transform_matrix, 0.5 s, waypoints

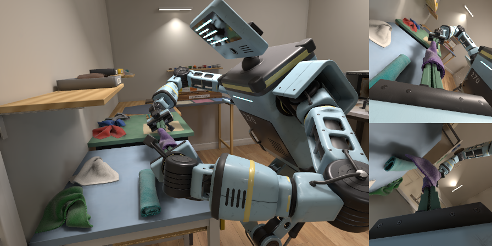R 507 -47 919, 2 98 -19, -89 10 44, 3. L 510 196 918, 0 -99 -13, -90 -5 44, 3. Base. Camera 571 801 1162, -18 -95 -25, -98 20 -5
right matrix: -0.446 -0.895 0.016 0.507 -0.162 0.098 0.982 -0.047 -0.880 0.436 -0.189 0.919; gripper: 0.003
left matrix: 0.446 -0.895 -0.005 0.510 -0.118 -0.054 -0.992 0.196 0.887 0.442 -0.130 0.918; gripper: 0.003
base: 0.000 0.000 0.000

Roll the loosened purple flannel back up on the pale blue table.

right matrix: -0.740 -0.672 0.015 0.522 -0.149 0.186 0.971 -0.024 -0.656 0.717 -0.237 0.907; gripper: 0.000
left matrix: 0.741 -0.671 -0.004 0.525 -0.095 -0.099 -0.990 0.218 0.664 0.735 -0.138 0.905; gripper: 0.000
